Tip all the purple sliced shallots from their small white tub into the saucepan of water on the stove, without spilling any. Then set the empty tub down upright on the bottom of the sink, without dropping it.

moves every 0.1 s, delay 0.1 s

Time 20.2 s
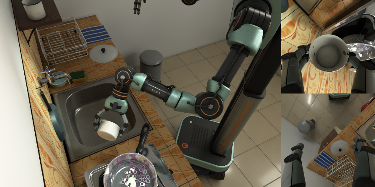C550 R501676582500600500466500406126t500425646i512574647m488574647e572644556 L468693366469581451594520474076t500549646i512454647m488456647e561658371

L486507531518495504500
L486507531518495504500
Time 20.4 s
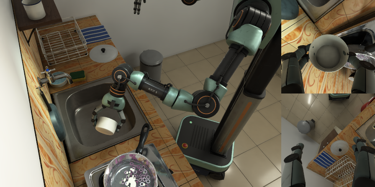C550 R501676582500600500466500406126t500425646i512574647m488574647e572644556 L465695373469586461595526480076t500549646i512454647m488456647e559659374

L486508533518494503500
L486507533517494503500
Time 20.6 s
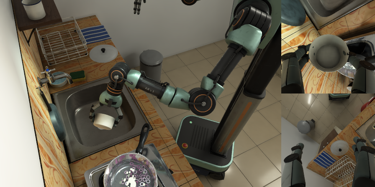C550 R501676582500600500466500406126t500425646i512574647m488574647e572644556 L461697380467590471595530488076t500549646i512454647m488456647e556660377

L486508534517494503500
L487508535518494503500
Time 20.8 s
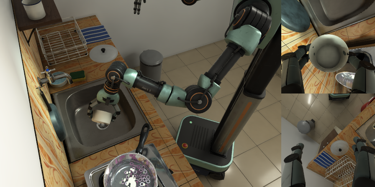C550 R501676582500600500466500406126t500425646i512574647m488574647e572644556 L458699387467592481594533496076t500549646i512454647m488456647e554661381

L487508535518494502500
L486508536518493502500
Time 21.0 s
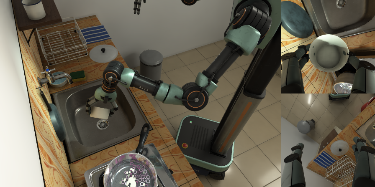C550 R501676582500600500466500406126t500425646i512574647m488574647e572644556 L455701394466594491594535505076t500549646i512454647m488456647e552662384

L486509537518493502500
L487508537517493502500
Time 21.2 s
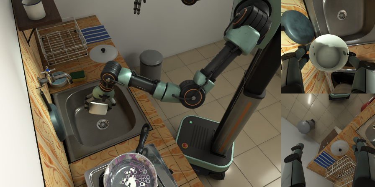C550 R501676582500600500466500406126t500425646i512574647m488574647e572644556 L451703402465594502593534514076t500549646i512454647m488456647e550662388

L487508538517493501500
L488508538517493501500
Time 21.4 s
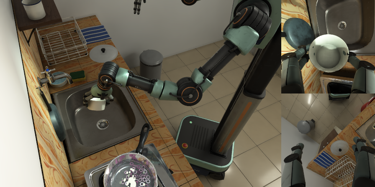C550 R501676582500600500466500406126t500425646i512574647m488574647e572644556 L448705410464592512591533523076t500549646i512454647m488456647e548663392

L487507540518492501500
L488507540518492501500
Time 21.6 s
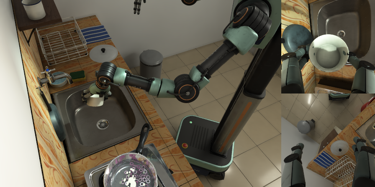C550 R501676582500600500466500406126t500425646i512574647m488574647e572644556 L445707418463590521590530532076t500549646i512454647m488456647e546663396

L488506540517492501500
L488506541517492500500
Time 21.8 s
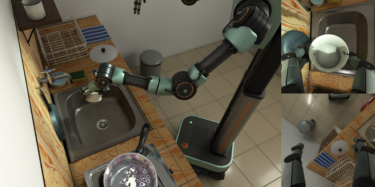C550 R501676582500600500466500406126t500425646i512574647m488574647e572644556 L442709427461587530588526541076t500549646i512454647m488456647e545663400

L488505541517492500500
L488505542517491501500
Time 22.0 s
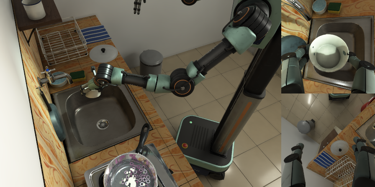C550 R501676582500600500466500406126t500425646i512574647m488574647e572644556 L439710435459583538585520548076t500549646i512454647m488456647e543663405

L489505541517491501500
L489503540516491501500
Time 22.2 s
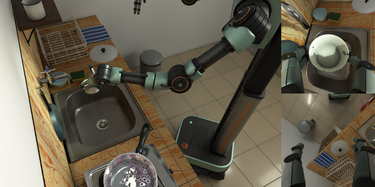C550 R501676582500600500466500406126t500425646i512574647m488574647e572644556 L436712444456578545582514556076t500549646i512454647m488456647e542663409

L491502535514492501500
L493501529511493501500
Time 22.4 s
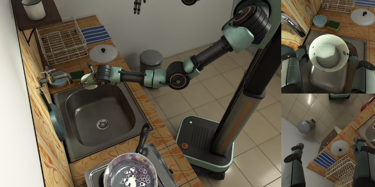C550 R501676582500600500466500406126t500425646i512574647m488574647e572644556 L433713453453572551578507562076t500549646i512454647m488456647e540662414

L496501521508494501500
L498499511
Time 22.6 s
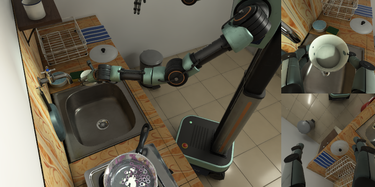C550 R501676582500600500466500406126t500425646i512574647m488574647e572644556 L431713459450567555575502567076t500549646i512454647m488456647e540662417

L501498504502499501500
hold
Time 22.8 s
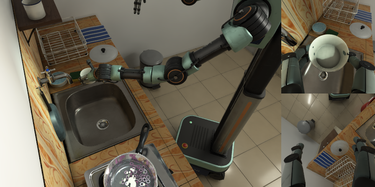C550 R501676582500600500466500406126t500425646i512574647m488574647e572644556 L430714462448565555573500569076t500549646i512454647m488456647e539662419

L502499499
hold
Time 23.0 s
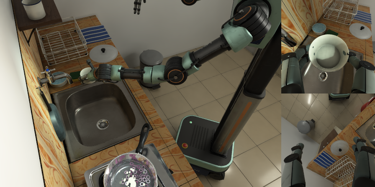C550 R501676582500600500466500406126t500425646i512574647m488574647e572644556 L430713462447564556573500569076t500549646i512454647m488456647e540662419

hold
hold
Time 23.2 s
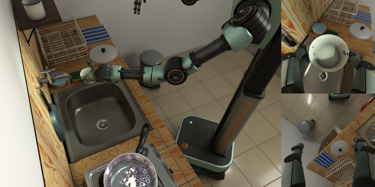C550 R501676582500600500466500406126t500425646i512574647m488574647e572644556 L430713462447564556573500569076t500549646i512454647m488456647e539662419

R502501500 L502500500
R502505500e499503501 L502504500e497503502
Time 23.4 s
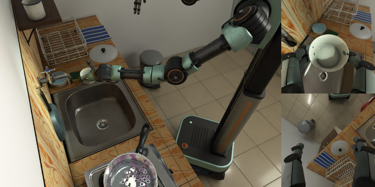C550 R501676582500600500466500406126t500425646i512574647m488574647e572644556 L430713462447564556573500569076t500549646i512454647m488456647e539661419

R502509500e499508501 L502508500e498509502
R501513500e498512501 L502512500e498513502
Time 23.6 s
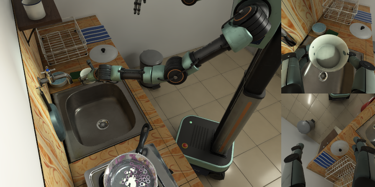C550 R501677582500600500466500406126t500425646i512574647m488574647e572645556 L430714462447564556573500569076t500549646i512454647m488456647e539662419

R501516500e498515501 L501516500e497515502
R502520500e499519500 L502520500e497518502
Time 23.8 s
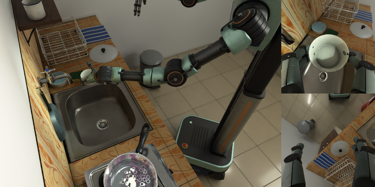C550 R501680582500600500466500406126t500425646i512574647m488574647e572648557 L430717462447564556573500569076t500549646i512454647m488456647e539665419

R502523500e499520500 L502523500e497518502
R502525500e500521500 L502524500e497517503
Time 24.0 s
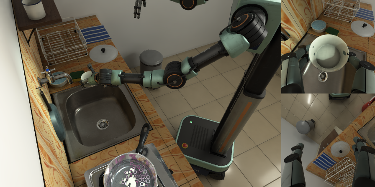C550 R501684582500600500466500406126t500425646i512574647m488574647e572653556 L430722462447564556573500569076t500549646i512454647m488456647e539670419

R502524500e500520500 L502523500e496517503
R502521500e499519500 L502520500e497517502
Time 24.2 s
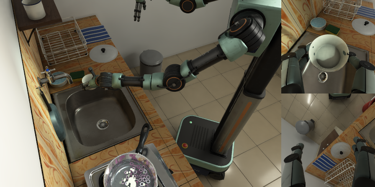C550 R501690582500600500466500406126t500425646i512574647m488574647e573658556 L430727462447564556573500569076t500549646i512454647m488456647e539674419

R502520500e499519500 L502520500e497518502
R502520499e499519500 L502519500e497519502
